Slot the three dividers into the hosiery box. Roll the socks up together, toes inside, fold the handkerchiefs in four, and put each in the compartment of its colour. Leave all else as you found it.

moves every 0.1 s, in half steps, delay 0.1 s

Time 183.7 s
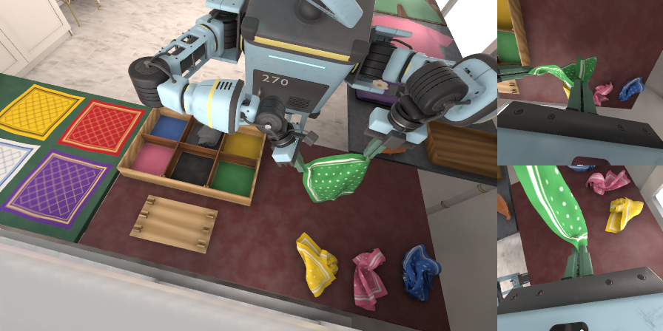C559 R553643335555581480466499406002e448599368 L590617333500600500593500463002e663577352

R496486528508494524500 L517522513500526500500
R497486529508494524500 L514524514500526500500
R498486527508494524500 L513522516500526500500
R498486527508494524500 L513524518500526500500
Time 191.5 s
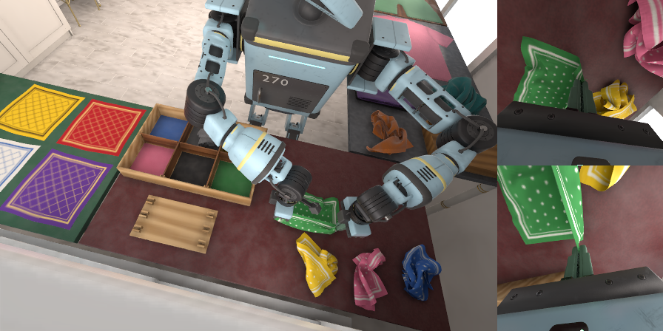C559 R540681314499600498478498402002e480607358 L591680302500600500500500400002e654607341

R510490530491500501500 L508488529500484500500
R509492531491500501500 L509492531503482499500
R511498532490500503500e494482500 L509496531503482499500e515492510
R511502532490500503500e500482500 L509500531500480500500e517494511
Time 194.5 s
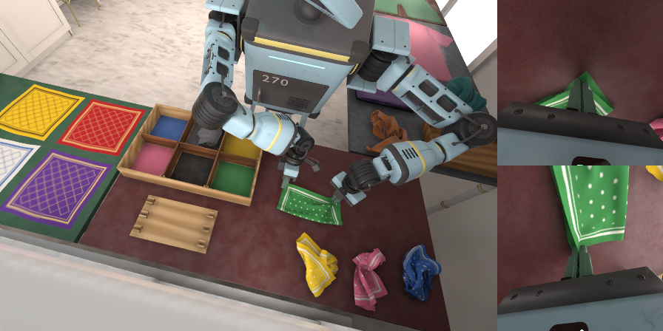C559 R550696344492594467479466408002e486608357 L600696332500600500553500415002e668613353

L500500500
L500500500500500500497
hold
L500500500500500500506
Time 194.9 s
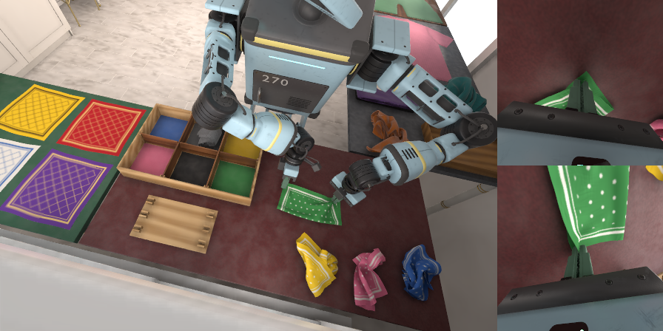C559 R550696344492594467479466408002e486608357 L600696332500600500553500415002e668613353

hold
hold
L500498500500500500507
hold
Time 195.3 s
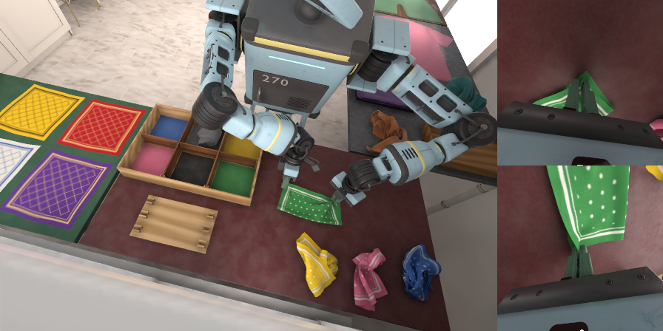C559 R550696344492594467479466408002e486608357 L600696332500600500553500415007e668613353

L500500500500500500507
L500502500
L500502500500500500507
L500502500
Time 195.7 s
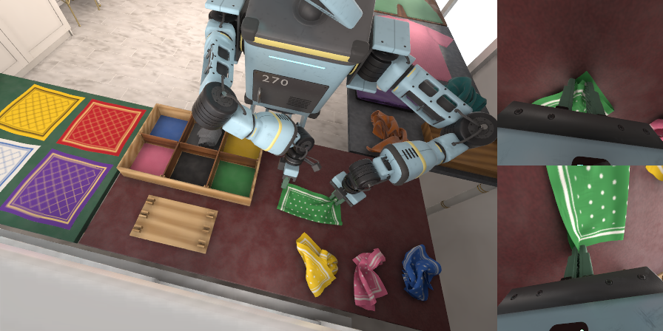C559 R550696344492594467479466408002e486608357 L600696332500600500553500415021e668613353

L500502500500500500506
L500502500
hold
hold
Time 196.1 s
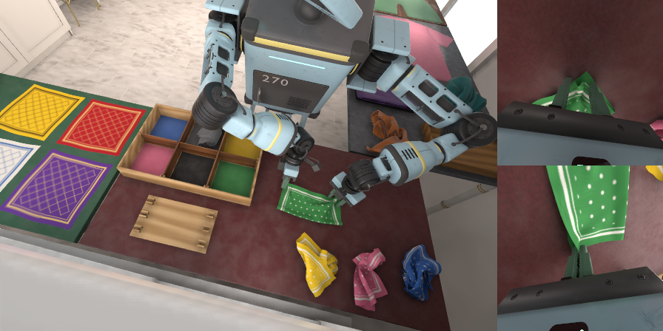C559 R550696344492594467479466408002e486608357 L600697332500600500553500415034e668613353

hold
R500498500500500500528 L500496500
R500492500500500500533 L500488500
R499486502 L502480501
R501484503500500500520 L503478499
R501484503 L504476500500498500500
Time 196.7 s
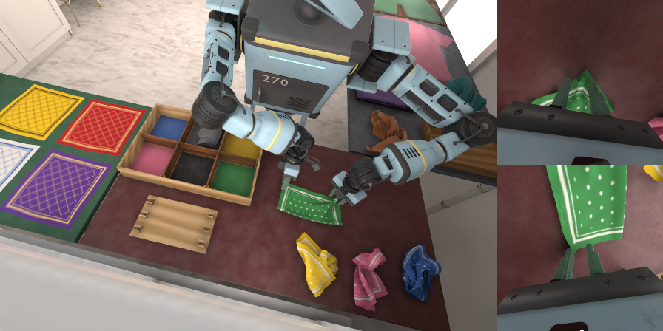C559 R550694344492594467479466408032e486607357 L600694332500600500553500415034e669612353

R501484503 L506476500
R501484503 L507476498500494500500
R503484499 L510476497500492500500
R501484496503502499500 L511476498500492500500
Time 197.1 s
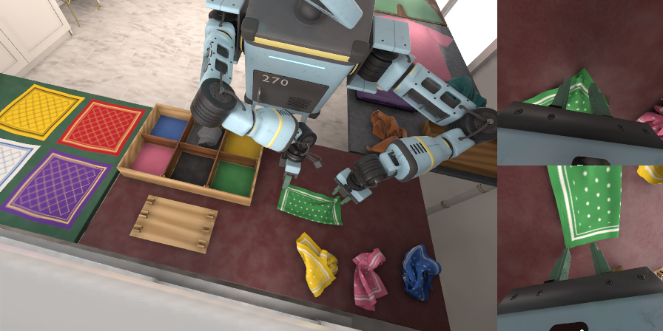C559 R550690345492594467479466408037e486604357 L602688331500600500556500417034e672610355

R501484496506506496503 L509476499500494500500
R501484496508508495500 L509478499500494500500
R503484497508508495500 L510478497500492500500
R501486496508508497500 L511478498500492500500
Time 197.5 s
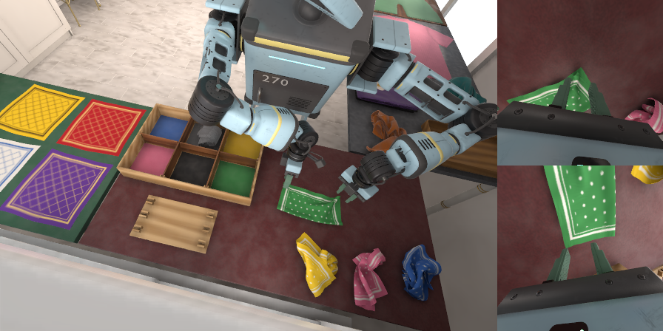C559 R551687344494595471475470408040e484603357 L604684331500600500559500419034e673608357

R502486494508508497500 L511476500500494500500
R502486494508508497500 L511476500500494500500
R502486494508508497500 L510476497500494500500
R502484494506508496500 L511478498500494500500
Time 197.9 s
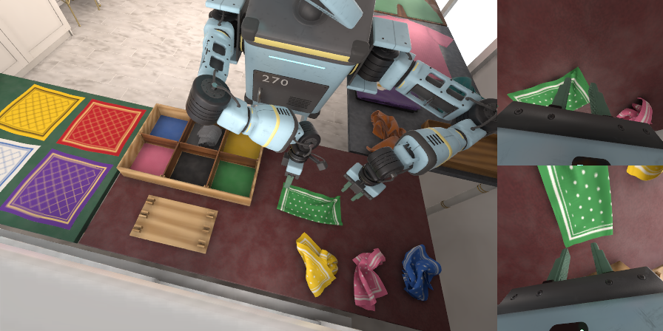C559 R551684343495597477469476408040e482603357 L606679331500600500563500423034e676607359

R502486494506508496500 L511478500500494500500
R503488497505506498500e497492501 L509482499500494500500
R501492498505504498500e500492500 L505486498
R501496498 L503494499
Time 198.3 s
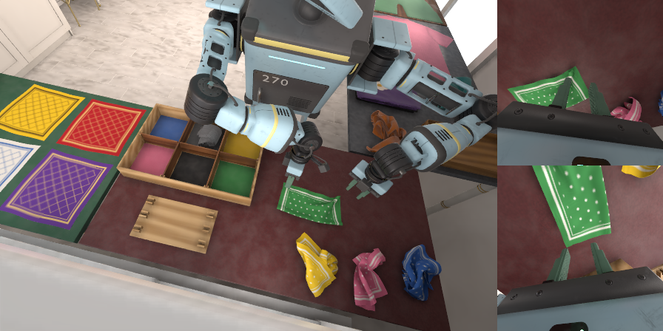C559 R552681342496598482463481409040e481602358 L608674331500600500567500426034e678605362

hold
hold
hold
R485492505503504499500 L496502499500496500503
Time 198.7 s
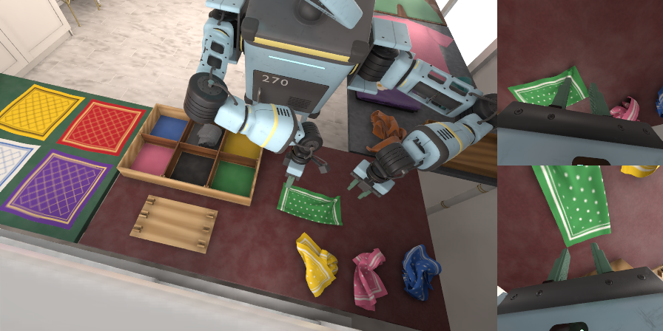C559 R552680342496598483462483409040e481601357 L609673331500600500567500426034e678605362

R466482510507508498500 L493502497500492500505
R445468515512512496500 L487502495500490500500
R431462518515514495500 L485504494503488499504e486494482
R426460521517516496500 L485504494503486499500
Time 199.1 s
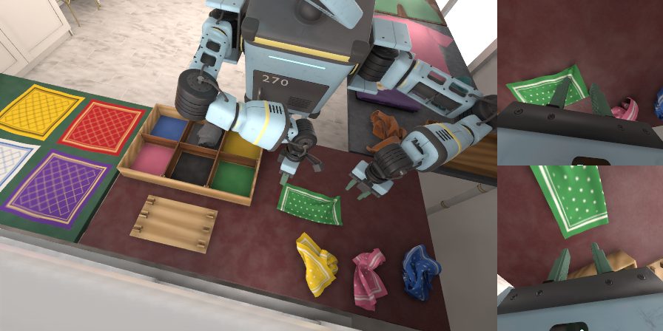C559 R545677344497599488457488411040e473600359 L607674330500600500571500429039e677605360

R423462522517516496500e421478527 L483504494500484500503
R421472521511514498500 L483506494497484501500
R419482522505514498500 L482506495500486500503
R416492523503512499500 L484506496500486500500
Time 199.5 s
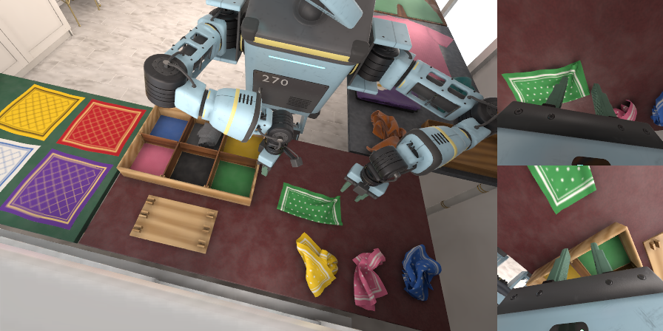C559 R528669349499600499446499416040e455595365 L604675329500600500578500438046e673605357

R414494523500512500500 L482504495500486500500
R416496523499512502500e427490551 L478508496500486500500
R416496523501510503500e432488555 L474512496500486500500
R414496523502510501500e431494563 L469514497500486500500
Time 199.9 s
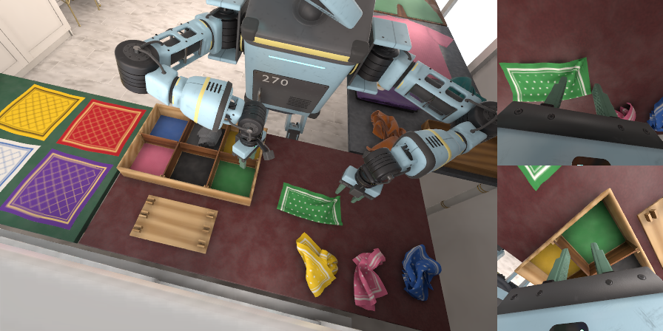C559 R510667354500600499439500421040e438594375 L599676328500600500585500447049e670606353

R414496523500510500500e432496570 L465514497500486500500
R413498525499512502500 L464516499500486500500
R414496523499512502500 L464516499500486500500
R414496523502512501500 L466516500500486500500
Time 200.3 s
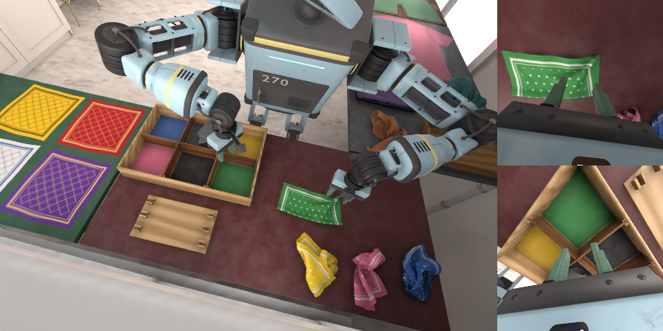C559 R491666359500600499432500426040e423593390 L592679327501600500590500456049e664607348

R413496525502510501500 L464514499500486500500
R413496525500510500500e460502587 L464516499499486502500
R414496523499512502500 L464516499499486502500
R414494523499512502500 L467516498500486500500
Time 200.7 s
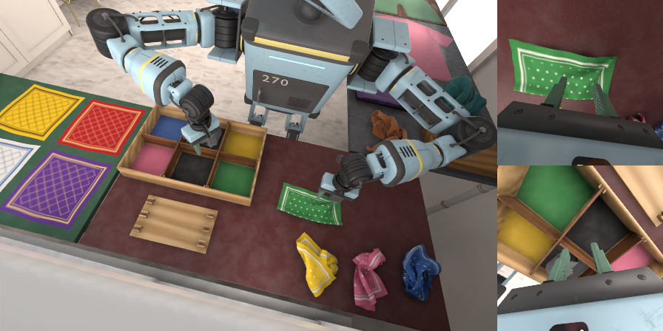C559 R473665364500600500427500432040e412595410 L584683327500600501594500466049e657610343

R413496525502510501500 L467516498500488500500
R413496525502510501500 L470520499500488500500
R413496525499512502500 L477522500500490500500
R414496523499512502500 L485530499500494500500
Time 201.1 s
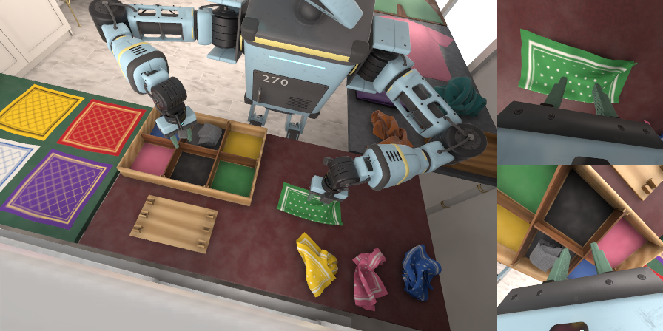C559 R454664369500600500421500438040e406598429 L577687327500600501597500476049e651613340

R418496524502510501500 L492534499e487512495
R435496520502508501500 L497530501e493508497
R452496514500506500500 L500520500
R474498507 L500510500
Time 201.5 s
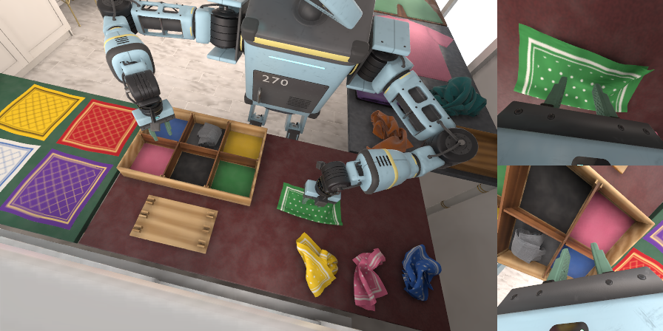C559 R437663374500600500417500445040e405601444 L575693327500600501598500479049e647616339

R492500503499502502500 L500504500
hold
hold
hold
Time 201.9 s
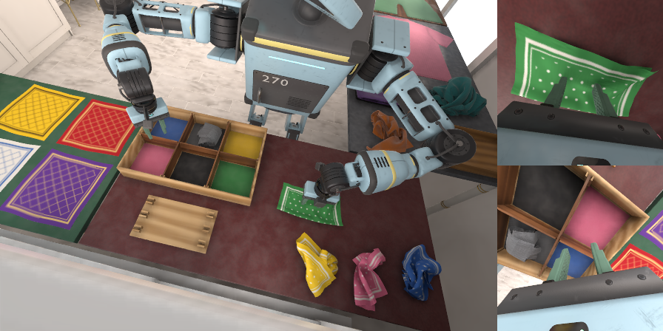C559 R434663375500600500416500446040e405602447 L575694326500600501598500479049e647617339

hold
L500504500
L500506500
L500506500
L500506500
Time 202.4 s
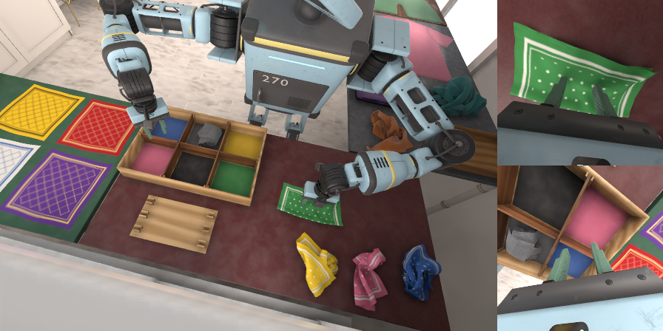C559 R434663375500600500416499446040e405602447 L575695327500600501598500479049e647617339

L500508500
L500506500
L500506500
L500506500
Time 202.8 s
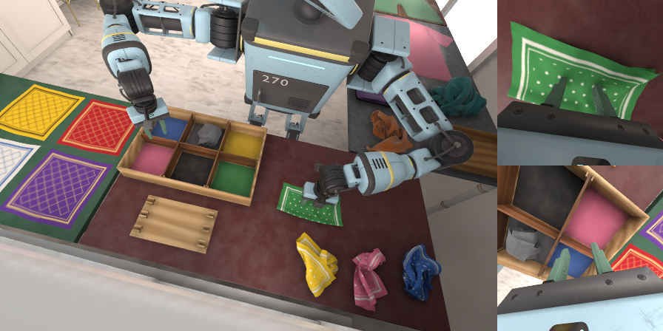C559 R434663375500600500416499446040e405602447 L575697327500600501598500478049e647618339

L502506501
L502508501500500500494
hold
hold
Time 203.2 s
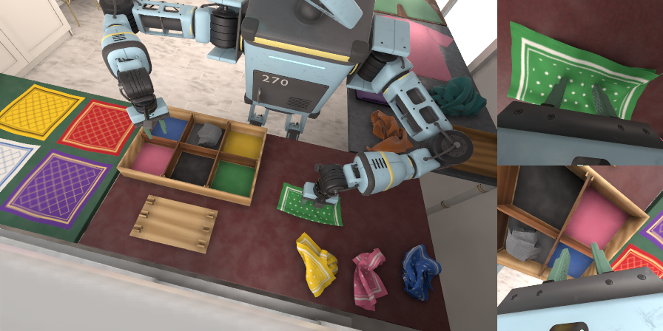C559 R434663375500600500416499446040e405602447 L575697327500600500598500478043e647618339

L502506501
L502506501500500500493
hold
hold
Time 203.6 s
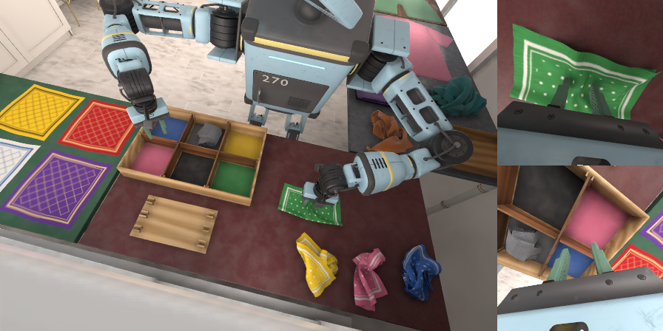C559 R434663375500600500416499446040e405602447 L575697327500600500598500478036e647618339

hold
L500506500500500500493
hold
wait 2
L502506501500500500494
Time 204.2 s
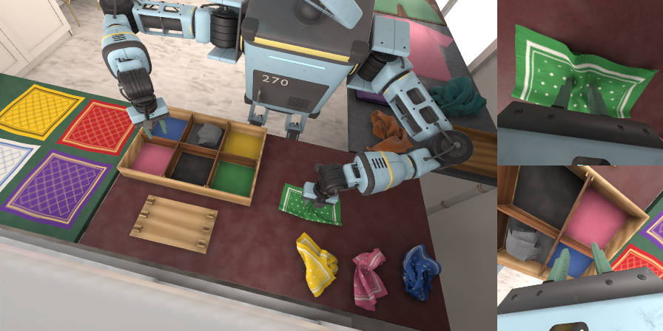C559 R434663375500600500416499446040e405602447 L575697327500600500598500478030e647618339

hold
hold
hold
L502506501503500499493
hold
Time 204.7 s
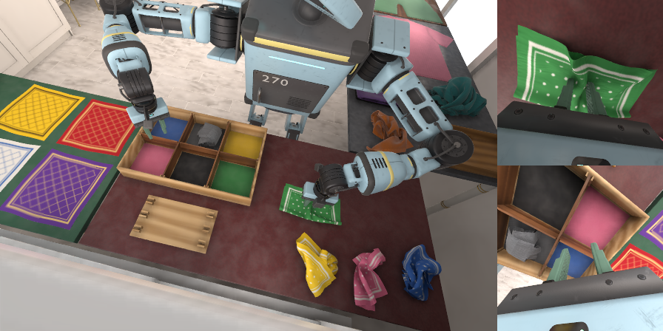C559 R434663375500600500416499446040e405602447 L575697327500600500598500478018e647618339

L500506500500500500500
hold
L502506501500500500494
hold
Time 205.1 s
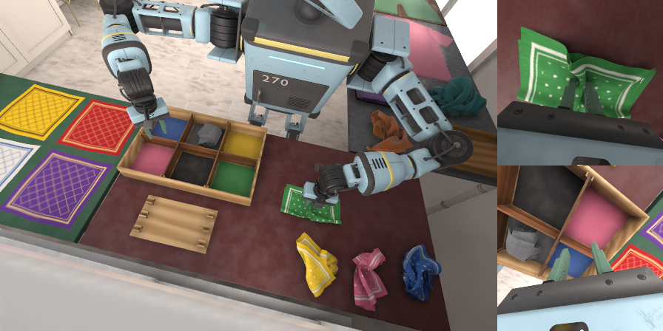C559 R434663375500600500416499446040e405602447 L575697327500600500598500478018e647618339

hold
hold
L502506501500498500495
hold
L500506500500500500495
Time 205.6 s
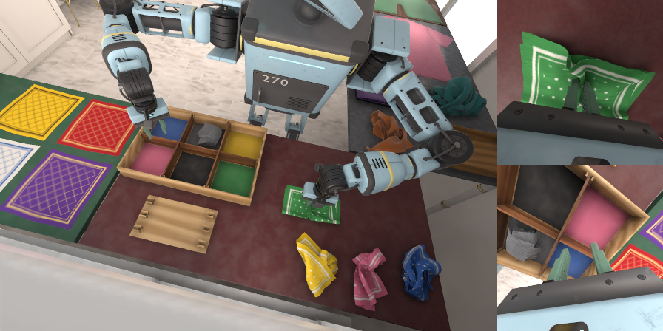C559 R434663375500600500416499446040e405602447 L575697327500600500598500479010e647618339

L502506501501500498495
hold
hold
hold
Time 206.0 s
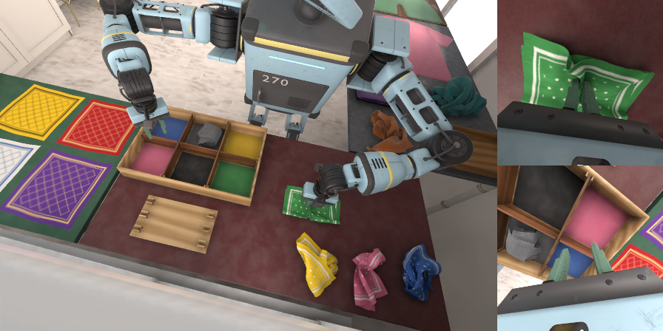C559 R434663375500600500416499446040e405602447 L575697327501600500598499479009e647618339

hold
L500508500
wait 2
L500494500
L500484500
L501470498
L500460500
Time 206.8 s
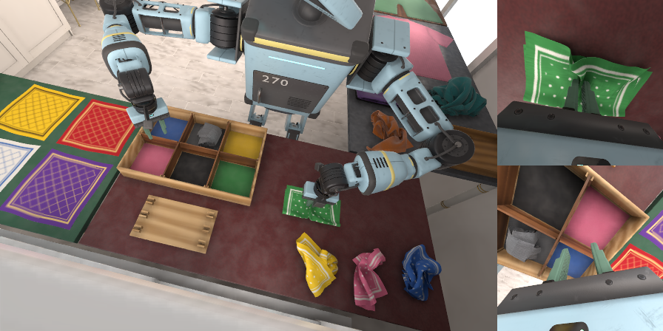C559 R434663375500600500416499446040e405602447 L575695327501600500598499479008e647618339

R500500500 L497454503500504500500
L492454503501506503500
L490454505501508503500
L490456505500512500500
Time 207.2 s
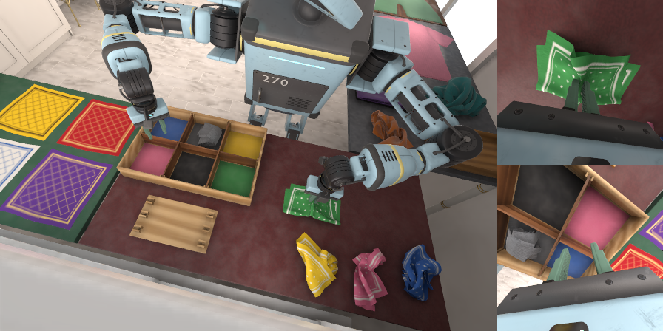C559 R434663375500600500416499446040e405602447 L574685327500600500597500476008e648613339

L487456506500514500500e492472493
L487456506500512500500
L484458507500512500500
L481460510500514500500
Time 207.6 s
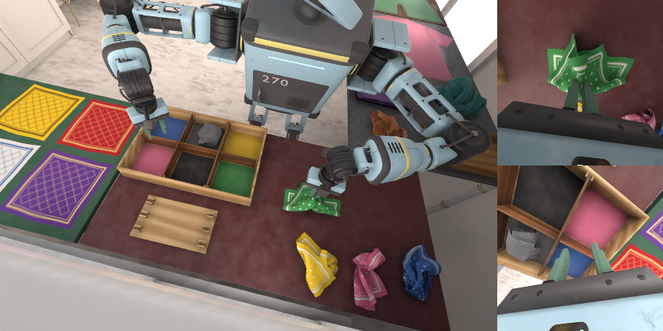C559 R434663375500600500416499446040e405602447 L572675328500600500594500467008e647608337

L480466512500520500500
L480472512500526500500
L480480514502530501500
L480484514500530500500
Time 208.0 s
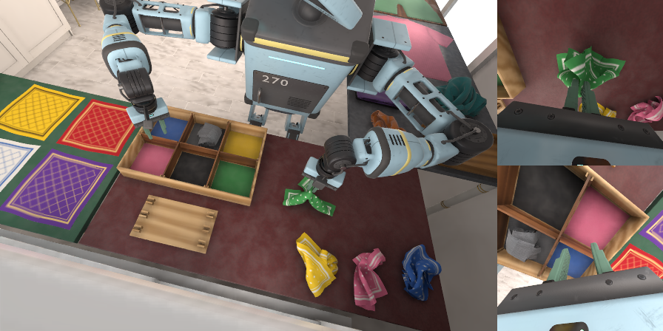C559 R434663375500600500416499446040e405602447 L567668331500600500587500451008e644605336

L477486515500530500500
L476486517500532500500
L476486517500532500500
L477488515499530502500e479488494
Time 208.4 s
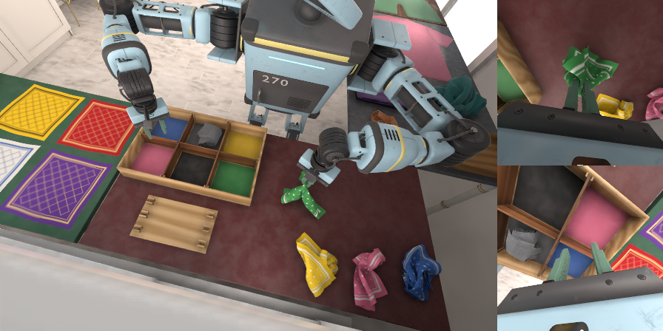C559 R434663375500600500416499446040e405602447 L563665334500600500573500432008e640604334

L482490513499524502500
L486492509500518500500
L494496504500510500500
hold
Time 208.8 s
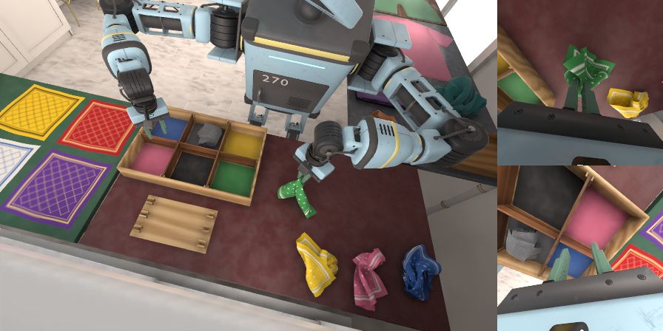C559 R434663375500600500416499446040e405602447 L559663337500600500561500421008e636602333

L500500500
hold
hold
hold
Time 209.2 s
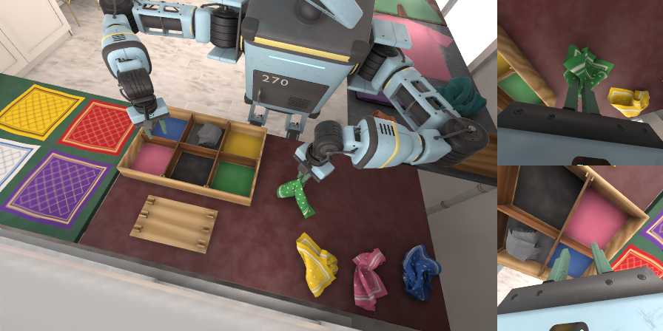C559 R434663375500600500416499446040e405602447 L559662337499600500561501420008e636602333

hold
hold
L503504497500494500500
L507508494501484498500
L510514491501476498500
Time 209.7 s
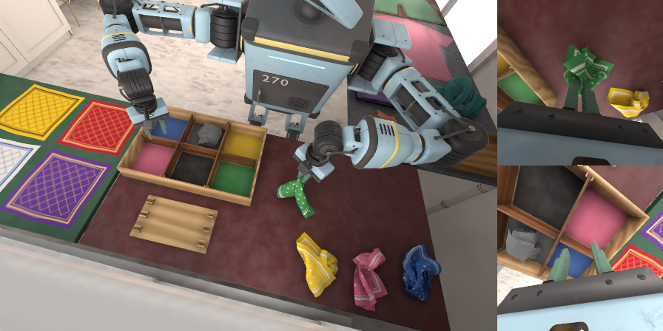C559 R434663375500600500416499446040e405602447 L559663337499600500562500421008e636602333

L512516490500470500500
L514518491500468500500
L514518491500468500500
L513520488500468500500
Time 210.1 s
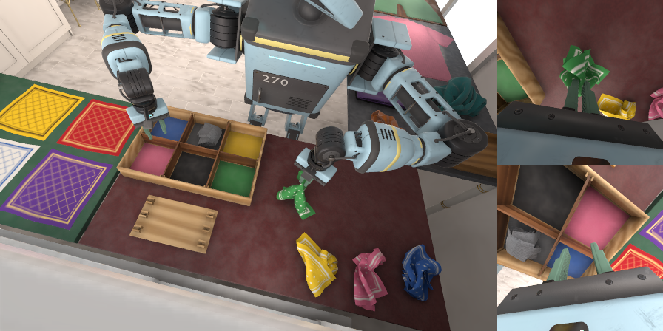C559 R434663375500600500416499446040e405602447 L562666334500600500577500436008e638604334

L511520487500468500500
L511524489500470500500e507506503
L511526489500472500500
L511530487500480500500
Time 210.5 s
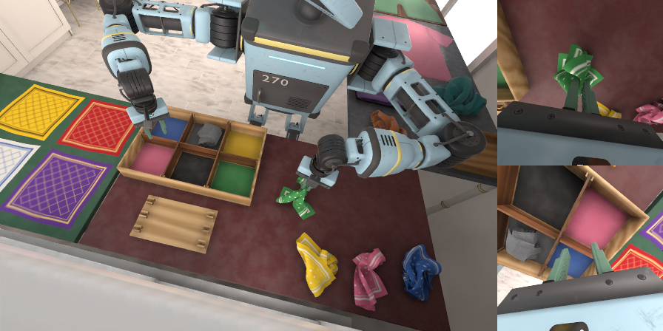C559 R434663375500600500416499446040e405602447 L564672332500600500591500459008e641607335

L511534487500486500500
L511536487500488500500
L509536486500490500500
L509536488500490500500
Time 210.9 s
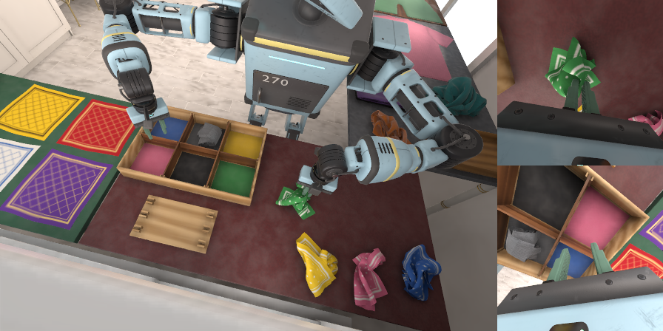C559 R434663375500600500416499446040e405602447 L567678329500600500595500469008e642610335

L509536488498490499500
L506536490500490500500
L506538490500492500500
L504538491500494500500
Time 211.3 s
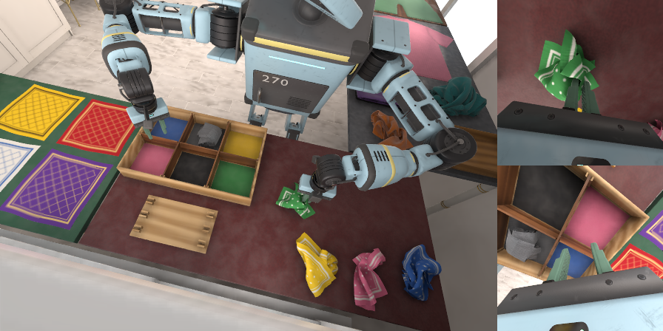C559 R434663375500600500416499446040e405602447 L568687326500600501597500477008e643615336

L502538494e494512500
L501530496
L501520498
L500512500
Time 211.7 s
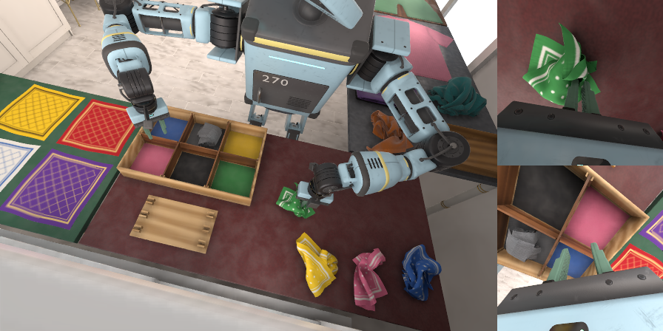C559 R434663375500600500416499446040e405602447 L569694325500600501598500479008e642617336

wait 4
L500502500
hold
L500502500
L502502501500502500510
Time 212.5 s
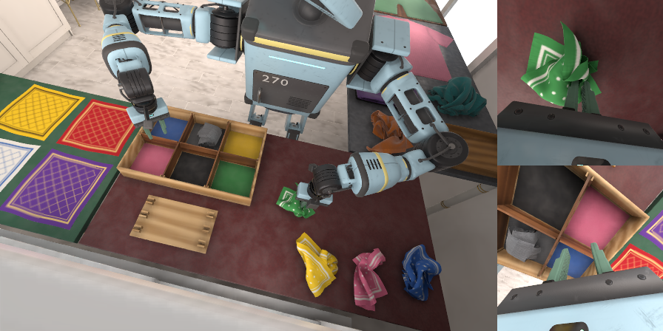C559 R434663375500600500416499446040e405602447 L569694325500600501598500479008e641618336

L502504501500502500503
L500504500500500500514
hold
hold
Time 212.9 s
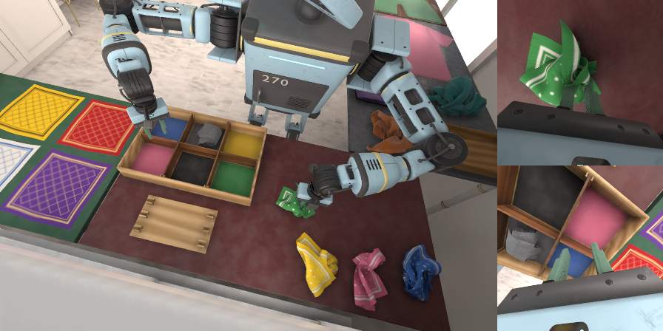C559 R434663375500600500416499446040e405602447 L569695325500600501598500478022e642618336

hold
L499500502500500500511
hold
L500502500
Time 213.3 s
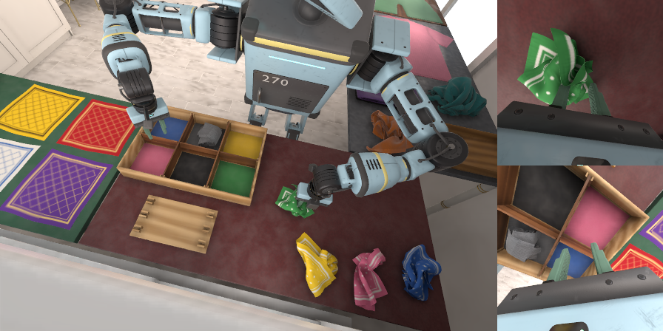C559 R434663375500600500416499446040e405602447 L569695325500600501598500478033e642618336

hold
L500502500500500500512
hold
L500502500
hold
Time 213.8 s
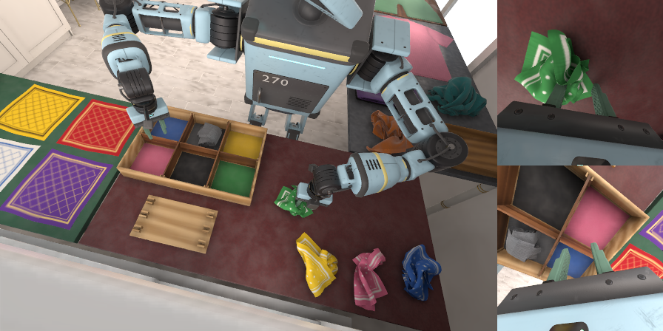C559 R434663375500600500416499446040e405602447 L569695325500600501598500478045e642618336

L500502500500500500511
hold
hold
hold
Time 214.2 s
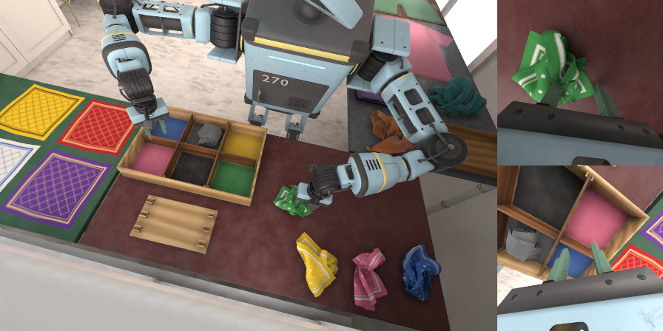C559 R434663375500600500416499446040e405602447 L569695325500600501598500478056e642618336

L500502500500500500511
hold
hold
hold
L500502500500500500512
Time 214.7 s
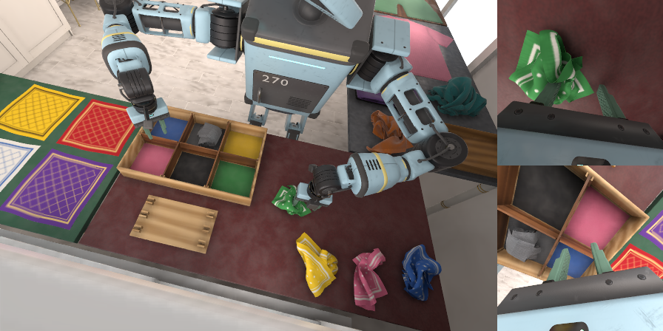C559 R434663375500600500416499446040e405602447 L569695325500600501598500478067e642618336

hold
hold
hold
L500502500501500498511
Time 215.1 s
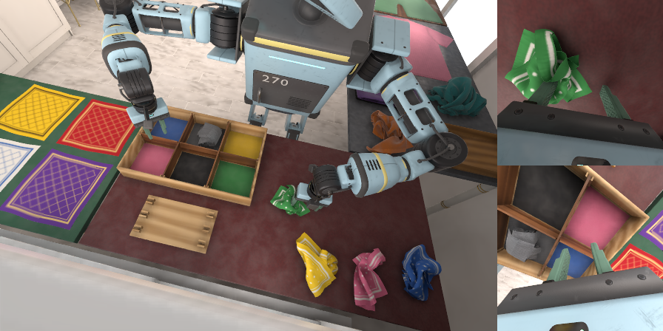C559 R434663375500600500416499446040e405602447 L569696325500600501598501478079e642618337

hold
hold
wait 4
L500488500
L500472500
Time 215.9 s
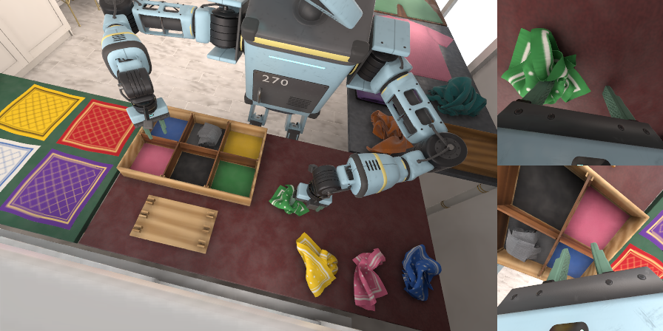C559 R434663375500600500416499446040e405602447 L569696325500600501598500478090e641618336

L506456500498502499500
L516450504500504500491
L526458506500516500500
L534470507500528500484
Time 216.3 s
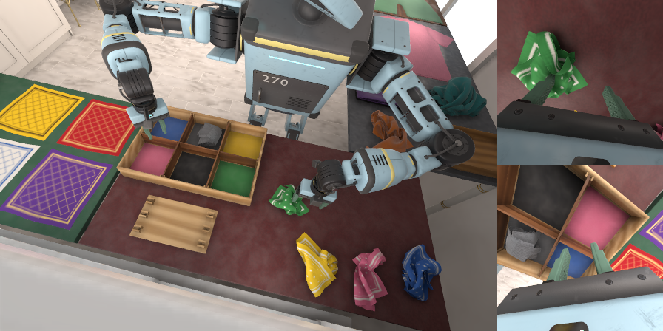C559 R434663375500600500416499446040e405602447 L570687325500600500597500477087e644614337

L540478507500532500500
L545478506500532500492
L548480510500532500500
L548480510498532499491e544478525
